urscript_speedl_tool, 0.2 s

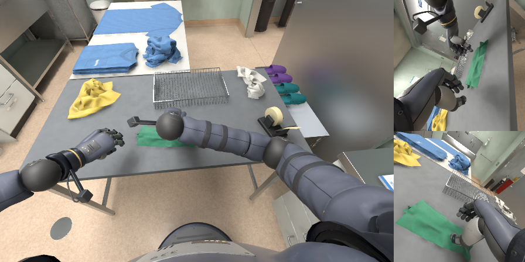R -104 517 388, -12 98 13, 3 -12 99, 45, tips 15 17 124, 21 76 125, 4 76 125, -12 77 122, -27 78 109. L -285 510 298, -4 86 52, -70 34 -62, 14, tips 15 -32 124, 21 -62 126, 4 -61 125, -12 -62 122, -27 -64 109. Base. Head -6 54. Camera 1438, 0 81 58, 100 0 0

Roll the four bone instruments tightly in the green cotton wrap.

speedl(in_tool([0.002, -0.005, 0.001, 0.07, 0.02, 0.00]), a=5) # right
rq_move(155) # right
set_thumb([0.000, 0.010, 0.000]) # right
set_index([0.000, -0.011, 0.000]) # right
set_middle([0.000, -0.015, 0.000]) # right
set_ring([0.000, -0.015, 0.000]) # right
set_little([0.000, -0.016, 0.000]) # right
speedl(in_tool([0.000, 0.000, 0.000, 0.00, 0.00, 0.00]), a=5) # left
rq_move(216) # left
set_thumb([0.000, 0.000, 0.000]) # left
set_index([0.000, 0.000, 0.000]) # left
set_middle([0.000, 0.000, 0.000]) # left
set_ring([0.000, 0.000, 0.000]) # left
set_little([0.000, 0.000, 0.000]) # left
set_base([0.000, 0.000, 0.00])
set_head([0.00, 0.00])
